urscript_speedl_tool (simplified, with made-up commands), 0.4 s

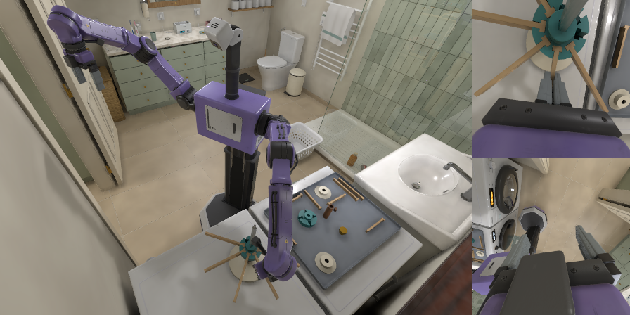R -544 441 832, 0 100 0, -88 0 48, 94. L 128 880 317, -12 95 28, 90 -1 44, 7. Base. Camera 1022, 3 70 71, 100 -4 0

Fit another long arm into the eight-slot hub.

right: speedl(in_tool([0.000, 0.000, 0.000, 0.00, 0.00, 0.00]), a=5)
right: rq_move(0)
left: speedl(in_tool([0.000, 0.001, -0.001, -0.01, -0.01, 0.00]), a=5)
left: rq_move(196)
set_base([0.000, 0.000, 0.000])
